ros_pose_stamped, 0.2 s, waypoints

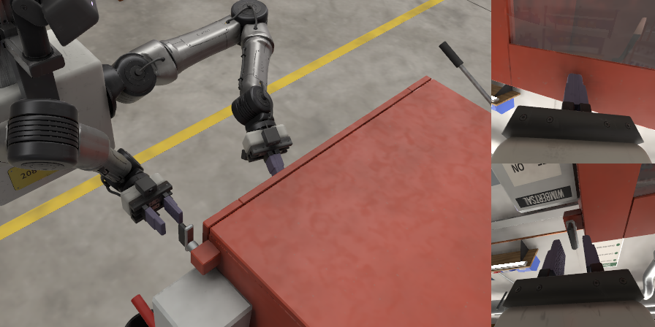R 394 91 1343, 100 1 0, -1 100 0, 32. L 447 348 1355, 88 -30 -37, 32 95 1, 0. Base. Camera 907 -242 2177, -47 49 -73, 66 75 8
right_pose: {position: {x: 0.3939, y: 0.0907, z: 1.3435}, orientation: {x: -0.004, y: 0.708, z: 0.007, w: 0.707}}
right_gripper: {position: 0.0323}
left_pose: {position: {x: 0.4468, y: 0.3477, z: 1.3553}, orientation: {x: 0.137, y: 0.816, z: -0.089, w: 0.555}}
left_gripper: {position: 0.0000}
base: {forward: 0.0000, left: 0.0000, turn_left: 0.000}

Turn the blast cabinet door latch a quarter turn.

right_pose: {position: {x: 0.3954, y: 0.0892, z: 1.3444}, orientation: {x: -0.004, y: 0.708, z: 0.006, w: 0.706}}
left_pose: {position: {x: 0.4545, y: 0.3434, z: 1.3524}, orientation: {x: 0.140, y: 0.818, z: -0.092, w: 0.551}}
left_gripper: {position: 0.0004}
base: {forward: 0.0000, left: -0.0001, turn_left: 0.000}
